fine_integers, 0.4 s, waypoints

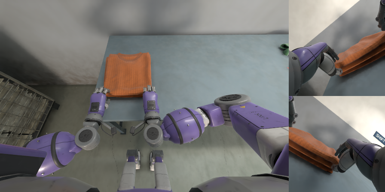R 384 -12 873, 68 3 -73, 73 2 68, 34, tips 15 23 124, 21 71 125, 4 71 125, -12 72 121. L 377 192 873, 68 2 -73, -73 -3 -68, 34, tips 15 -22 125, 21 -71 125, 4 -71 125, -12 -71 122. Base. Head 0 62. Camera 140 0 1320, 47 0 -88, 0 -100 0
38359,-1236,87301,17599,18172,7180,3356,1514,2251,12394,2130,7139,12499,442,7076,12486,-1233,7151,12128,37699,19198,87292,-18115,17466,-6921,3397,1503,-2209,12478,2112,-7099,12548,400,-7113,12535,-1224,-7146,12173,0,0,0,-5,10835

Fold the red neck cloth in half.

35668,-1311,88225,18304,18860,6335,3362,1513,2261,12394,2134,7161,12498,439,7070,12489,-1230,7156,12125,34973,19103,88309,-18822,18192,-6011,3412,1500,-2206,12482,2117,-7108,12568,392,-7171,12466,-1252,-7090,12123,18,-14,-1,1,10820
